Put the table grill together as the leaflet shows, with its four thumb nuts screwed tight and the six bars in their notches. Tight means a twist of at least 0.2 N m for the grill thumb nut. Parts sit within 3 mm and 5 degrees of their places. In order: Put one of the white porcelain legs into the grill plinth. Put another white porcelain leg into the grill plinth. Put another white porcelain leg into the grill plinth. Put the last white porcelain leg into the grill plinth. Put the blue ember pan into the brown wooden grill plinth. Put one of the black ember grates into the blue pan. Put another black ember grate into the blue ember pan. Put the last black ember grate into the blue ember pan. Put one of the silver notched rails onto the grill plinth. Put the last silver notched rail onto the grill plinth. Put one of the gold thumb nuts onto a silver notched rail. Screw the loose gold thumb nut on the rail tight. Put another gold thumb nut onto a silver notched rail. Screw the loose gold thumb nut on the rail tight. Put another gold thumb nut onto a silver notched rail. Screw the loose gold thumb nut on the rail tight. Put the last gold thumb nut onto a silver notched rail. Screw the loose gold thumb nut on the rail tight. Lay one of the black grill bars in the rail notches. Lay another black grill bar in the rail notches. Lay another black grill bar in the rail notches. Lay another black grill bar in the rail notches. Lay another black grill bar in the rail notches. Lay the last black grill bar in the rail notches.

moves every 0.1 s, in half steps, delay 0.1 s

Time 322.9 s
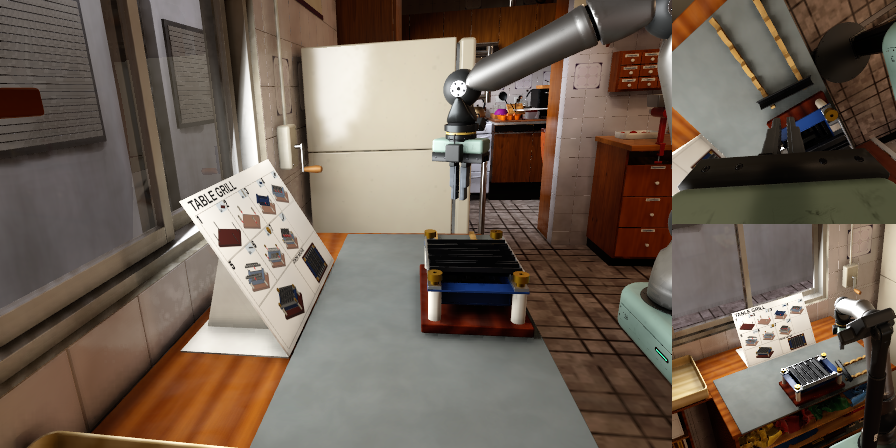C516 R566559485500600500580500440008e643473445

R502512502500478500500
R501518504500464500500
R503524505500448500500
R505532507500432500500
R505538507500422500500
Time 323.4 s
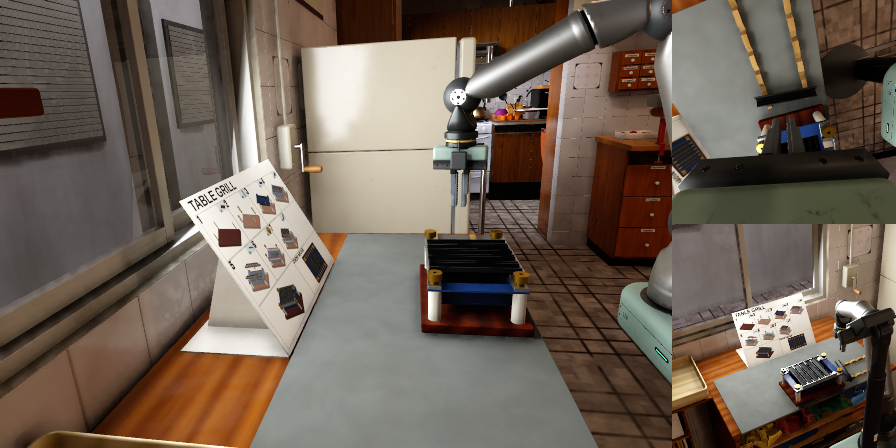C516 R567564486500600500596500471008e641473446

R505542507500416500500
R505542507500414500500
R507542508500412500500
R507542508500412500500
R507540508500416500500
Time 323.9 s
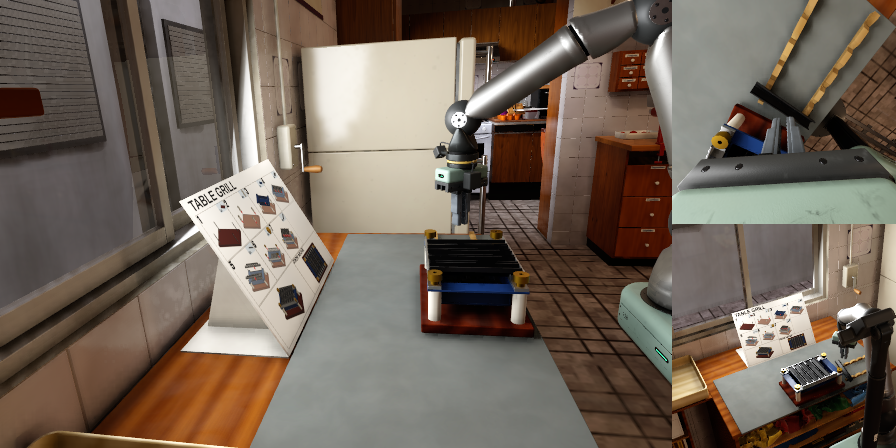C516 R568576488500600500587500550008e638474449

R505540507500418500500
R503534507500428500500
R503526505500442500500
R503520503500460500500
R502512502500476500500
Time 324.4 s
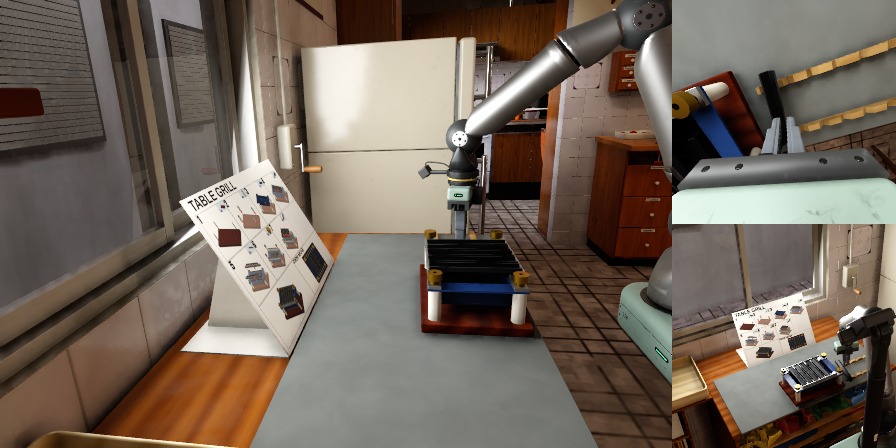C516 R569585490500600500537500593008e635476453

R500504502500488500500
R500500500
hold
hold
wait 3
R500520500
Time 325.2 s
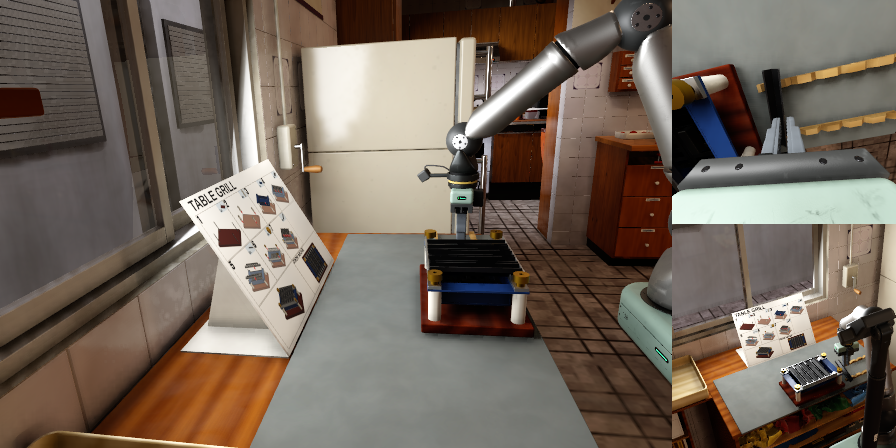C516 R569586490500600500529500596008e634476454

R500538500500498500500
R500540500
R500532498
R500520498
hold
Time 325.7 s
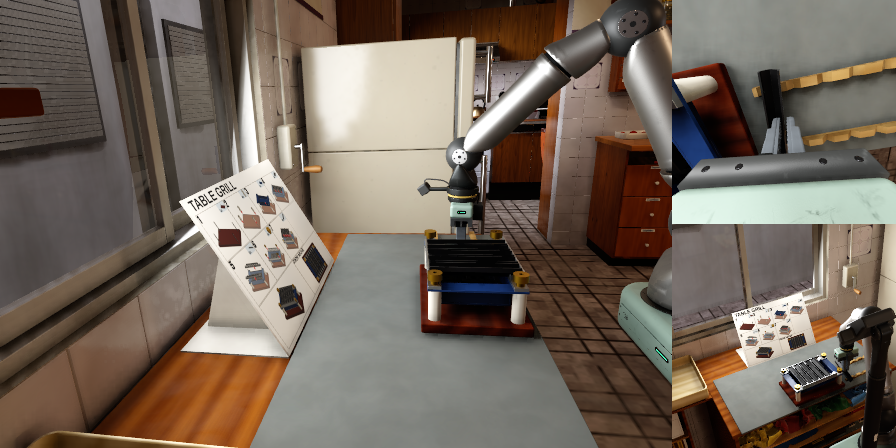C516 R569595490500600500528500596008e630478456

hold
R500502500500500500492
hold
hold
hold
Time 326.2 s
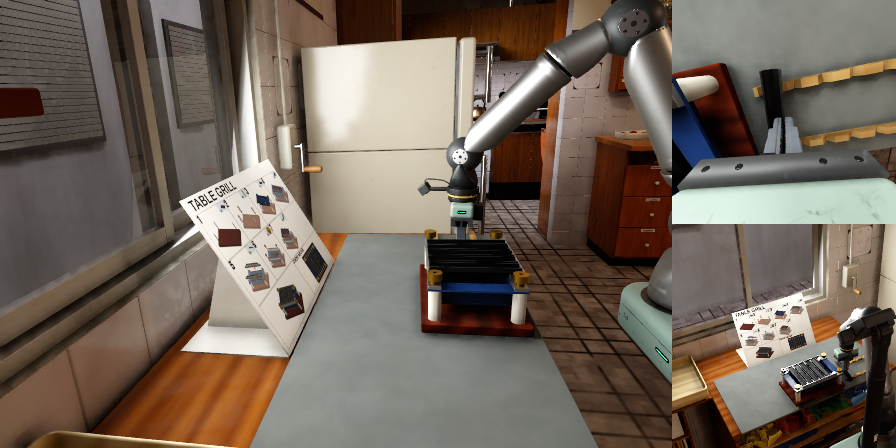C516 R569594490499600500528500596004e631478456

R502504502
R502490502
R502470502
R500444500
R500426498
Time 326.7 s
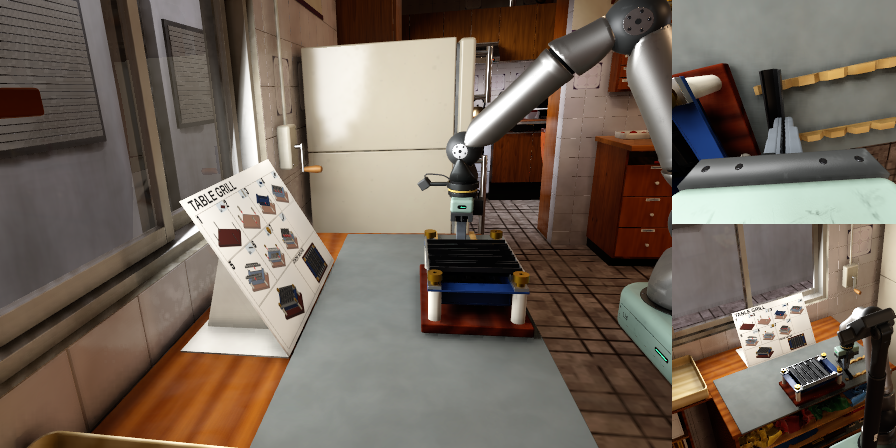C516 R569590490500600500528500596003e632477455

R500430500
R500444500
R500468500
R500490500
hold
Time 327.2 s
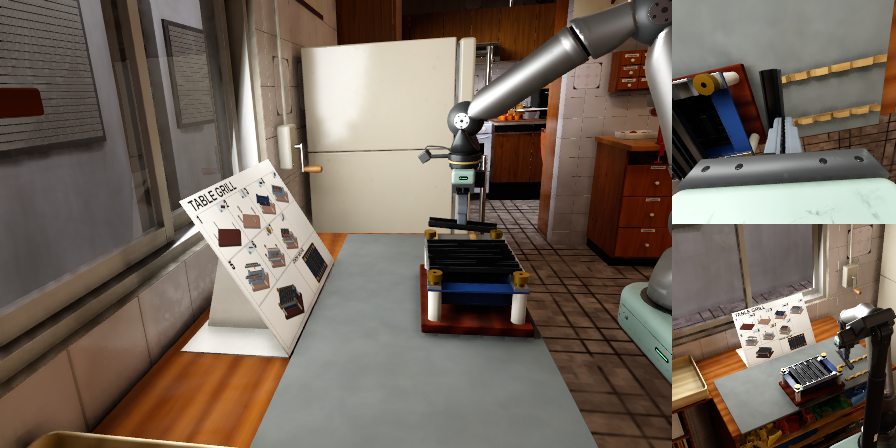C516 R570575490500600500528500596003e640474451

hold
R500480500
R499458496
R495442476500498500500
R490440455500494500500
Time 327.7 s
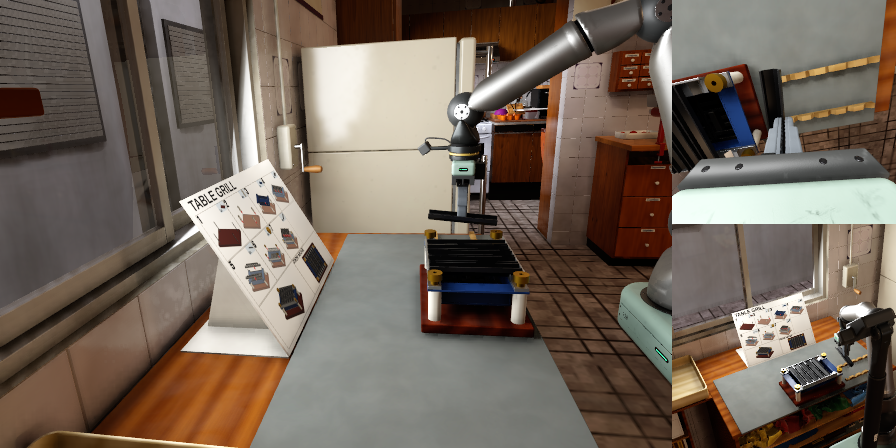C516 R569569489500600500528500596003e641473451

R483458431500490500500
R479484411498488500500
R481506412498488500500
R483518427500490500500
R490528455
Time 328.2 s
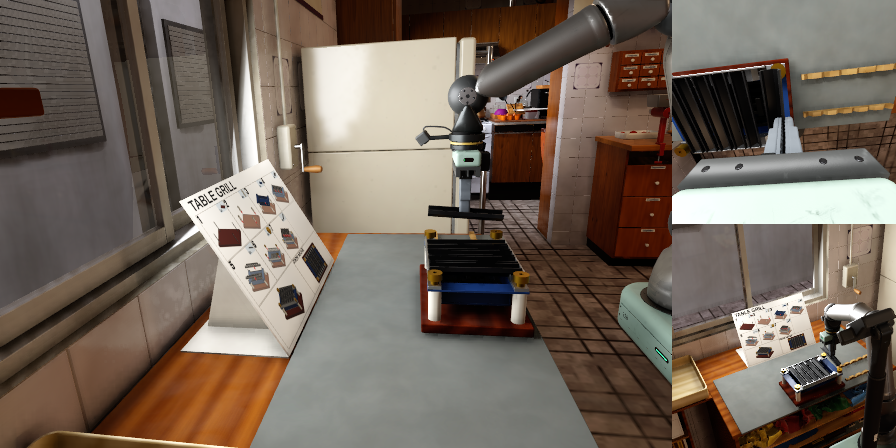C516 R565563468500600500519500598003e646472445

R496532481500498500500
R499520496
R498506498
hold
hold
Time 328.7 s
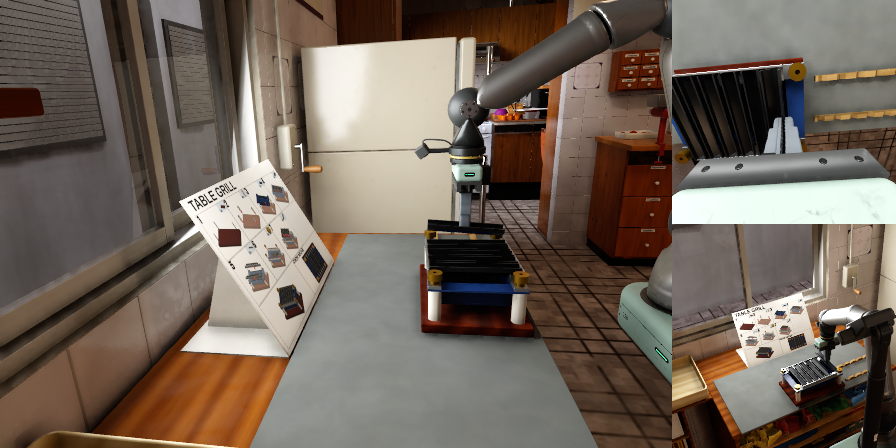C516 R563569464500600500517500599003e643472445

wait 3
R500506502498500502500
R500512502
R500516502498500500500
R498516500
R498518502
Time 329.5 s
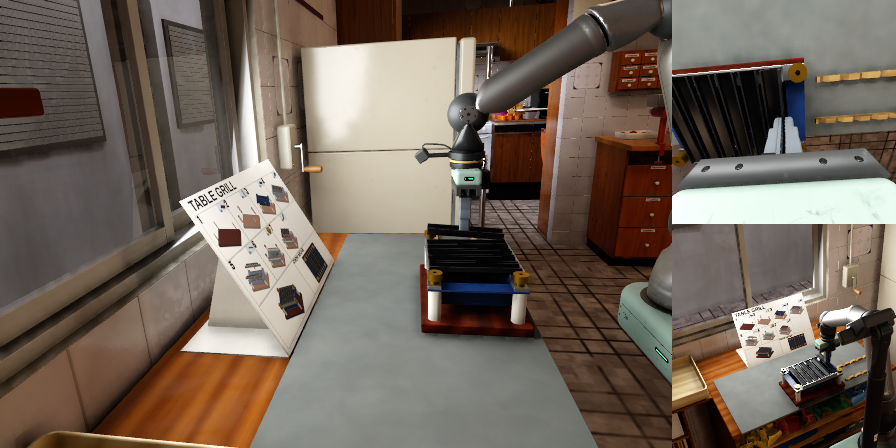C516 R563571464500600499517501599003e642473445

R500516500
hold
R502508500
hold
hold
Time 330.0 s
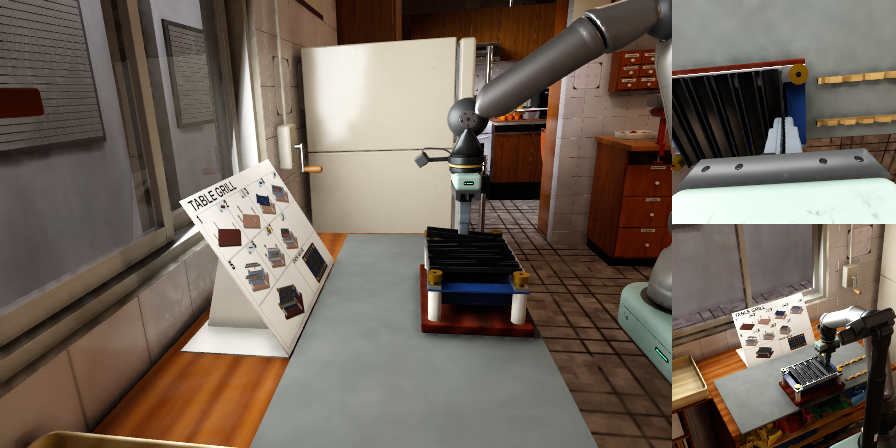C516 R563573464499600499517501599003e642473445

R502492500
R502474500
R500458500
R500454502
R500456508
